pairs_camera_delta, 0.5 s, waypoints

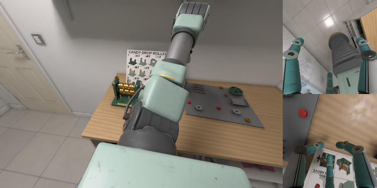R 240 -37 789, 0 74 67, -95 -20 23, 38, tips 0 -27 146, 23 14 146, -24 13 146. L -422 123 82, 0 74 67, 18 -66 73, 142, tips 0 82 147, 71 -41 147, -71 -41 147. Base. Head -80 42. Camera 580, 0 -74 -67

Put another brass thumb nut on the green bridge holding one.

R: rotation rx=+0.3 ry=-0.4 rz=+0.0 grip=-1 thumb thumb_x=+0 thumb_y=+1 thumb_z=+0 index index_x=+0 index_y=+0 index_z=+0 middle middle_x=+1 middle_y=+0 middle_z=+0 | base forward=-138 left=-25 turn_left=+0.0 | head pan=+0.1 tilt=+0.0
